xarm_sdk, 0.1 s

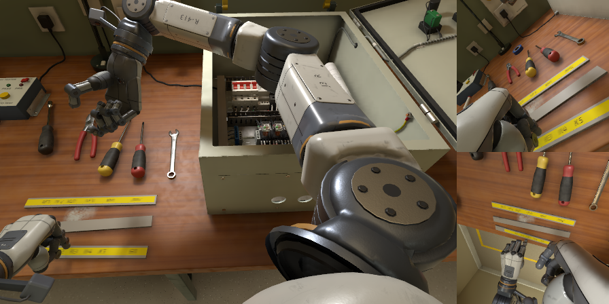R 478 -104 985, -24 97 -1, -1 -1 -100, 28, tips 16 17 107, 16 77 108, 6 44 74, -10 40 66, -21 39 60. L 439 50 780, 9 -9 -99, -72 68 -13, 0, tips 21 -44 80, 18 -47 124, 6 -43 74, -10 -40 67, -22 -39 60. Camera 91 -55 1281, 42 -45 -79, -74 -68 0
right.set_servo_cartesian([477.6, -104.0, 985.3, -90.4, 0.5, 13.6])
right.set_gripper_position(252)
right.move_thumb(16.5, 16.8, 106.6)
right.move_index(16.0, 77.1, 107.6)
right.move_middle(6.2, 43.5, 73.9)
right.move_ring(-9.7, 40.0, 65.8)
right.move_little(-21.4, 39.3, 59.8)
left.set_servo_cartesian([438.5, 49.9, 779.9, -172.5, -0.1, -133.6])
left.set_gripper_position(0)
left.move_thumb(20.7, -44.3, 80.5)
left.move_index(17.7, -47.0, 124.3)
left.move_middle(6.2, -43.4, 74.3)
left.move_ring(-10.1, -40.3, 66.6)
left.move_little(-22.2, -38.7, 59.8)

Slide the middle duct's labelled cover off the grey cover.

right.set_servo_cartesian([477.5, -103.9, 985.3, -90.4, 0.5, 13.6])
right.set_gripper_position(249)
right.move_thumb(16.4, 16.6, 106.5)
right.move_index(15.7, 76.8, 107.6)
right.move_middle(6.3, 43.7, 74.0)
right.move_ring(-9.8, 40.0, 65.7)
right.move_little(-21.0, 39.1, 59.1)
left.set_servo_cartesian([438.5, 50.0, 779.9, -172.4, -0.1, -133.6])
left.move_thumb(18.8, -35.3, 109.5)
left.move_index(14.7, -74.0, 129.3)
left.move_middle(6.2, -43.4, 74.2)
left.move_ring(-10.0, -40.4, 66.5)
left.move_little(-21.6, -38.8, 60.3)
